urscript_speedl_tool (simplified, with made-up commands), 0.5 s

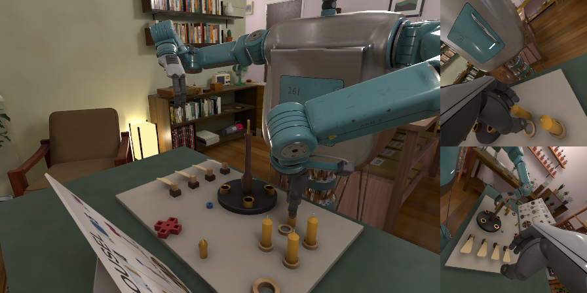R -127 152 780, 0 100 0, 30 0 -95, 35, tips 15 22 124, 21 72 125, 4 72 125. L 150 316 473, 0 100 0, -30 0 -95, 36, tips 15 -21 124, 24 -72 125, 6 -73 125. Base. Camera 382, -1 36 93, 100 2 0

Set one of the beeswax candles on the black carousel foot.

right: speedl(in_tool([0.000, 0.000, 0.000, 0.00, 0.00, 0.00]), a=5)
right: rq_move(161)
right: set_thumb([0.000, 0.000, 0.000])
right: set_index([0.000, 0.000, 0.000])
right: set_middle([0.000, 0.000, 0.000])
left: speedl(in_tool([0.000, 0.000, 0.000, 0.00, 0.00, 0.00]), a=5)
left: rq_move(203)
left: set_thumb([0.001, -0.017, 0.000])
left: set_index([0.000, 0.020, 0.000])
left: set_middle([0.000, 0.016, 0.000])
set_base([0.000, 0.000, 0.000])
